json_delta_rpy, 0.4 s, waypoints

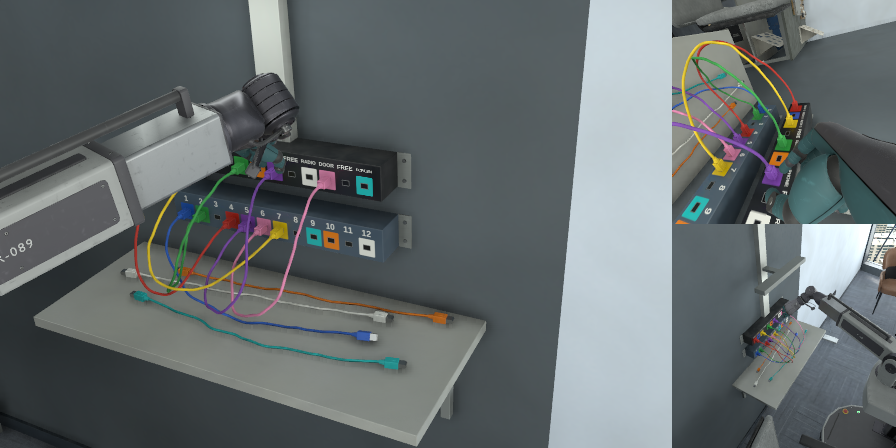R 751 -91 309, 65 -6 -76, 11 99 2, 5, tips 18 31 121, 15 69 122, 7 32 75, -8 29 68, -18 30 60. Base. Camera -254 -810 820, 76 45 -46, 49 -87 -5

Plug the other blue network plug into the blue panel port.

{"arm": {"position": {"x": -14.6, "y": -101.8, "z": -19.7}, "rotation": {"roll": 8.0, "pitch": 2.6, "yaw": -23.7}, "grip": 0.09, "thumb": {"thumb_x": -2.3, "thumb_y": -2.8, "thumb_z": 0.7}, "index": {"index_x": -0.1, "index_y": -2.3, "index_z": 0.0}, "middle": {"middle_x": -0.1, "middle_y": 4.3, "middle_z": 12.6}, "ring": {"ring_x": -0.2, "ring_y": 1.8, "ring_z": 8.9}, "little": {"little_x": -0.4, "little_y": 2.1, "little_z": 10.3}}, "base": {"forward": 0.1, "left": 0.0, "turn_left": 0.0}}
